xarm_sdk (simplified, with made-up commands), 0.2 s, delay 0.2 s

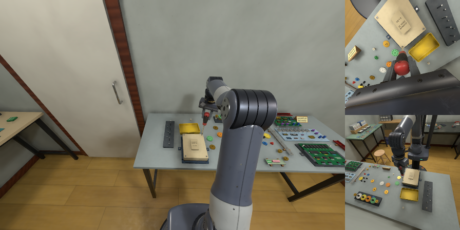R 579 -51 1029, 1 0 -100, 41 91 0, 31. Base. Camera 27 155 1504, 77 1 -64, 2 -100 0
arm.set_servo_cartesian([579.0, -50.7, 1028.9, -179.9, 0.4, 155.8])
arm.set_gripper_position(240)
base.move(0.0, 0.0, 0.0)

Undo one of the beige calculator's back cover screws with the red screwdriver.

arm.set_servo_cartesian([579.7, -51.2, 1033.4, -180.2, 0.0, 119.1])
arm.set_gripper_position(168)
